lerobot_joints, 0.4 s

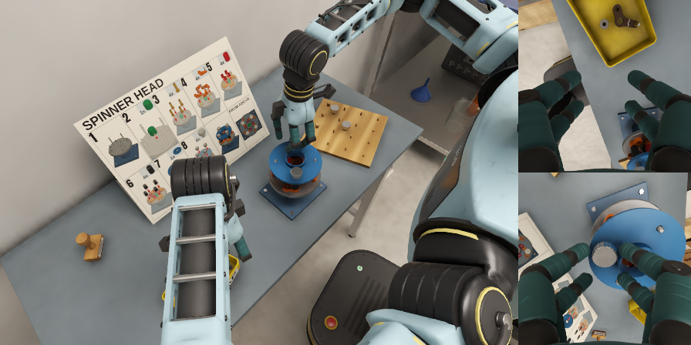R joints 104 25 -99 105 100 -79 -73, 425 -18 164, 4 7 -100, -87 49 0, 29, tips 19 -22 131, 19 23 131, -19 22 131, -19 -22 131. L joints 128 72 -122 125 -79 87 25, 386 275 175, 0 0 -100, 91 -42 0, 46, tips 19 31 131, 19 -31 131, -19 -32 131, -19 31 131. Torso joints 664. Base. Camera 184 406 739, 36 -44 -82, -82 -57 -5
{"right_j1.pos": 104.4, "right_j2.pos": 24.9, "right_j3.pos": -99.4, "right_j4.pos": 104.8, "right_j5.pos": 100.3, "right_j6.pos": -79.0, "right_j7.pos": -72.5, "right_grip.pos": 26, "right_thumb_x.pos": 18.8, "right_thumb_y.pos": -22.3, "right_thumb_z.pos": 131.3, "right_index_x.pos": 18.6, "right_index_y.pos": 22.8, "right_index_z.pos": 131.1, "right_middle_x.pos": -18.6, "right_middle_y.pos": 22.1, "right_middle_z.pos": 131.2, "right_ring_x.pos": -18.6, "right_ring_y.pos": -21.8, "right_ring_z.pos": 130.7, "left_j1.pos": 128.0, "left_j2.pos": 71.8, "left_j3.pos": -122.5, "left_j4.pos": 125.2, "left_j5.pos": -78.7, "left_j6.pos": 86.6, "left_j7.pos": 25.1, "left_grip.pos": 41, "left_thumb_x.pos": 19.1, "left_thumb_y.pos": 30.8, "left_thumb_z.pos": 130.8, "left_index_x.pos": 18.6, "left_index_y.pos": -31.5, "left_index_z.pos": 131.1, "left_middle_x.pos": -18.6, "left_middle_y.pos": -31.6, "left_middle_z.pos": 131.2, "left_ring_x.pos": -18.6, "left_ring_y.pos": 31.5, "left_ring_z.pos": 131.3, "t1.pos": 664.0, "forward.pos": 0.0, "left.pos": 0.0, "turn_left.pos": 0.0}

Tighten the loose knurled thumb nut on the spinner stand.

{"right_j1.pos": 99.9, "right_j2.pos": 24.1, "right_j3.pos": -95.2, "right_j4.pos": 103.0, "right_j5.pos": 102.2, "right_j6.pos": -83.7, "right_j7.pos": -140.3, "right_grip.pos": 26, "right_thumb_x.pos": 18.7, "right_thumb_y.pos": -22.2, "right_thumb_z.pos": 131.3, "right_index_x.pos": 18.6, "right_index_y.pos": 22.5, "right_index_z.pos": 131.0, "right_middle_x.pos": -18.6, "right_middle_y.pos": 22.5, "right_middle_z.pos": 131.3, "right_ring_x.pos": -18.6, "right_ring_y.pos": -22.1, "right_ring_z.pos": 130.8, "left_j1.pos": 128.0, "left_j2.pos": 71.8, "left_j3.pos": -122.5, "left_j4.pos": 125.2, "left_j5.pos": -78.7, "left_j6.pos": 86.7, "left_j7.pos": 25.1, "left_grip.pos": 41, "left_thumb_x.pos": 19.1, "left_thumb_y.pos": 30.6, "left_thumb_z.pos": 130.4, "left_index_x.pos": 18.6, "left_index_y.pos": -31.6, "left_index_z.pos": 131.1, "left_middle_x.pos": -18.6, "left_middle_y.pos": -31.9, "left_middle_z.pos": 130.7, "left_ring_x.pos": -18.6, "left_ring_y.pos": 32.0, "left_ring_z.pos": 131.4, "t1.pos": 663.8, "forward.pos": 0.0, "left.pos": 0.0, "turn_left.pos": 0.0}
